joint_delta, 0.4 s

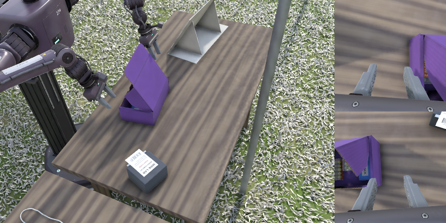R joints 125 72 -117 133 -66 -5 -28, 445 -219 215, 41 18 -90, 1 -98 -19, 44. L joints 115 53 -121 117 -58 -8 -33, 508 195 153, 36 -11 -93, -9 -99 8, 44. Torso joints 744. Base. Camera 988 -1054 1156, -23 64 -73, 96 28 -6

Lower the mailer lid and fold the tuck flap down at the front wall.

R526454577351484735493509 L441325519204516730401521 B500500500
